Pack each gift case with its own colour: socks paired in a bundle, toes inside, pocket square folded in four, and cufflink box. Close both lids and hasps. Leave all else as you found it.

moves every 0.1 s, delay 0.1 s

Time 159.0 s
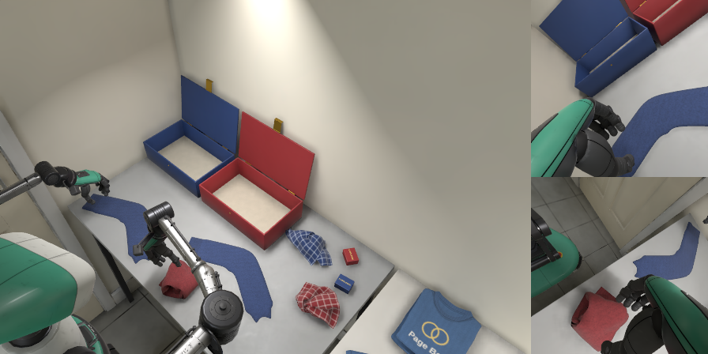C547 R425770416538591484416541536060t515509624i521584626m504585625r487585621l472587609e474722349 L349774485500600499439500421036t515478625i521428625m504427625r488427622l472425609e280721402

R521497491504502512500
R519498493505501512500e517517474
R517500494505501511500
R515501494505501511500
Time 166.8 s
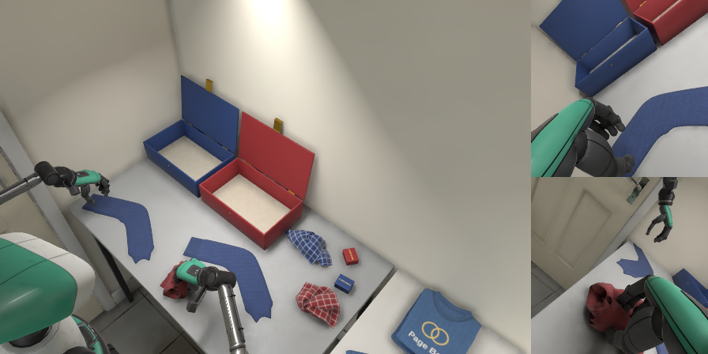C547 R434796411478596515420474554025t515527625i521567627m504568626r488560622l472562609e484753312 L349774484500600500439500421036t515478625i521428625m504427625r488427622l472425609e280721402

Rt500507499m500493499r500494500l501494500
Rt500507499m500498499r500494500l501494500
R502503499t500507499r500494500l500494500
Rr500493499l500494500
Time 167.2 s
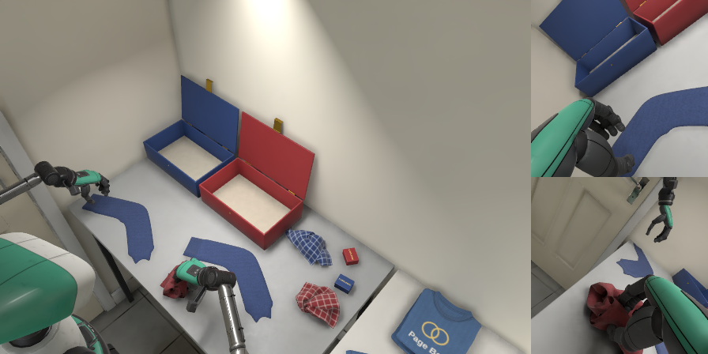C547 R434796411478596515420474554019t515532625i521567626m504566626r487555622l473554609e484753312 L349774484500600500439500421036t515478625i521428625m504427625r488427622l472425609e280721402

Rt500506499r500493499
Rt500505500
Rt501513496i499490498m500496499r501508499l500511500
Rt502526490i499484496m500493498r501508499
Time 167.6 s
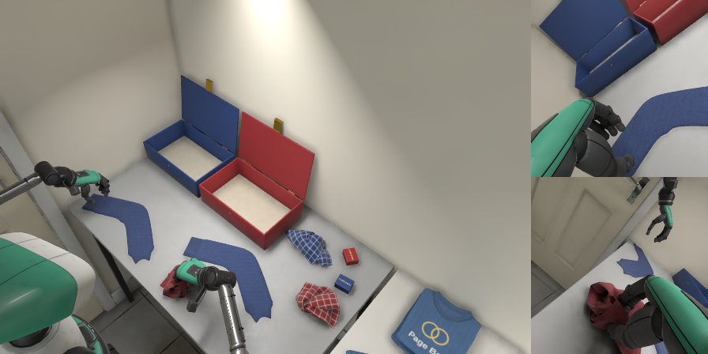C547 R434796411479597515420474554018t515534625i521568626m504566625r487551623l472550610e484753312 L349774484500600500439500421036t515478625i521428625m504427625r488427622l472425609e280721402

R501503499t504534484i499479493m500490497l500508500
Rt504530485
Ri499480493m501491497r500498499
R500503500
hold
R500504500
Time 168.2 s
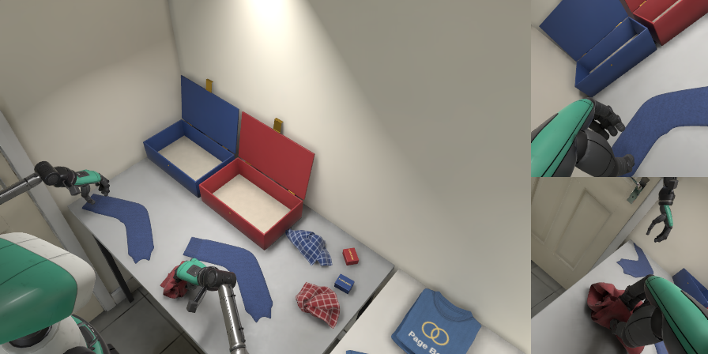C547 R434796411479597515420474554009t515540624i520565626m504563625r487559622l472560610e484753312 L349774484500600500439500421036t515478625i521428625m504427625r488427622l472425609e280721402

R500503500
hold
R500503500
hold
hold
R499503500
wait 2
R499503501
hold
R500503500
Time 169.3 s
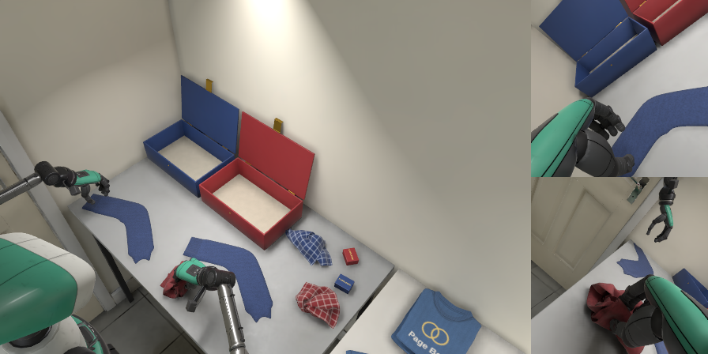C547 R433796412479597515420474554009t515540624i520565626m504563625r487559622l472560610e483753313 L349774484500600500439500421036t515478625i521428625m504427625r488427622l472425609e280721402

hold
R500502500
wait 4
R500499500
R499495500
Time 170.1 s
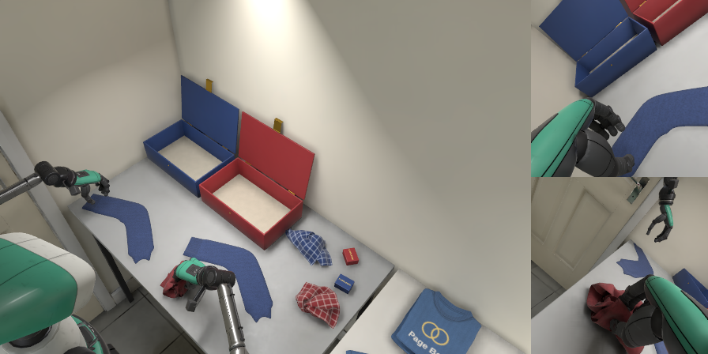C547 R433796412479597515420474554009t515540624i520565626m504563625r487559622l472560610e483753313 L349774484500600500439500421036t515478625i521428625m504427625r488427622l472425609e280721402

R499491501499501499500
R499488501
R499486501
R499485501500501500500
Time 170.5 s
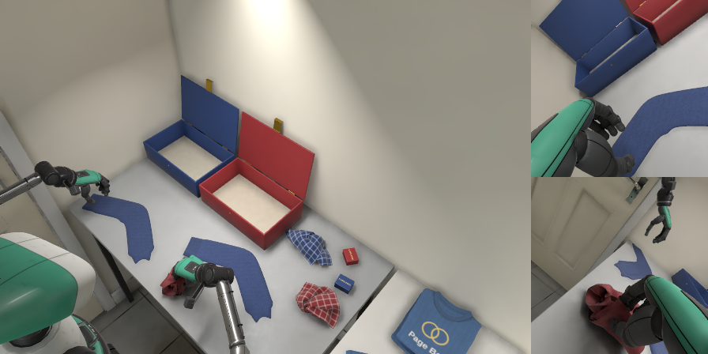C547 R433792412479597514420475555009t515540624i520565626m504563625r487559622l472560610e484752314 L349774485500600499439500421036t515478625i521428625m504427625r488427622l472425609e280721402

R499484501499502500500
R499483501499503499500
R500483500499503499500
R500483500499503499500
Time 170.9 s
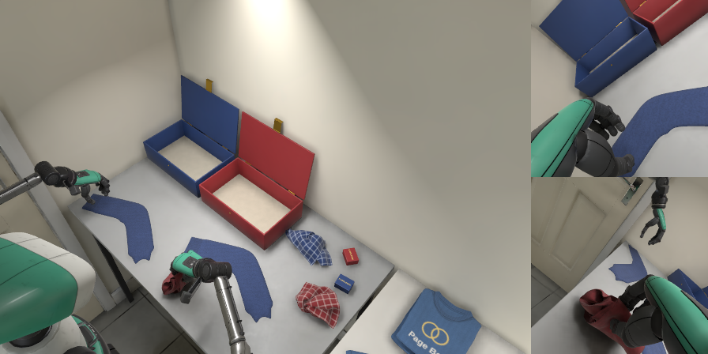C547 R433786412481597514422476558009t515540624i520565626m504563625r487559622l472560610e485750314 L349774485500600499439500421036t515478625i521428625m504427625r488427622l472425609e280721402

R501483501499504499500
R502482501499506499500
R504482502499508499500
R505481502499510499500
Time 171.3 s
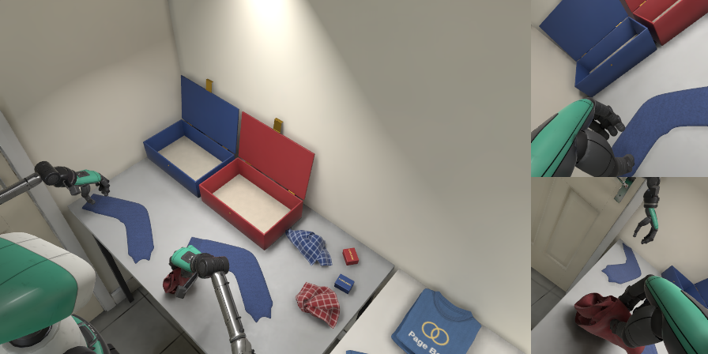C547 R433779413483598514426478563009t514540624i520564626m505563625r487559622l472560610e487747314 L349774485500600499439500421036t515478625i521428625m504427625r488427622l472425609e280721402

R506482502499511498500
R507481503499513498500
R508482504498514498500e506487499
R508483504498514499500e506488500 Le500503499
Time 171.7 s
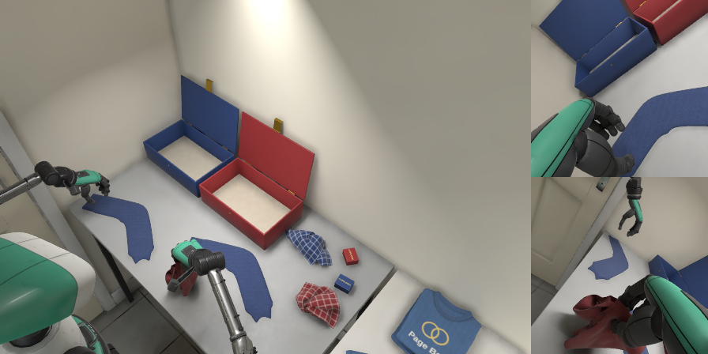C547 R436771414487598515437480575009t514540624i520564626m505563625r487559622l472560610e489743314 L349774485500600499439500421036t515478625i521428625m504427625r488427622l472425609e280721402

R508485503499514499500
R509487503499514499500
R509487503499514499500
R509489503498513499500
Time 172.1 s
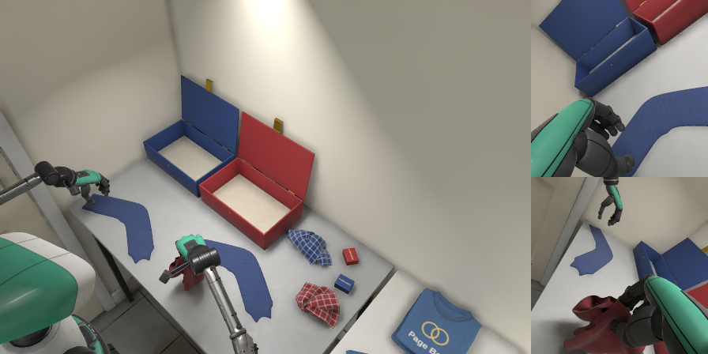C547 R440765415491598515452482586008t513540623i520564626m505563625r487560622l472560610e491739313 L349774485500600499439500421036t515478625i521428625m504427625r488427622l472425609e280722402

R509490503498513499500
R509490504499513499500
R509491504499513499500
R510491503499513499500
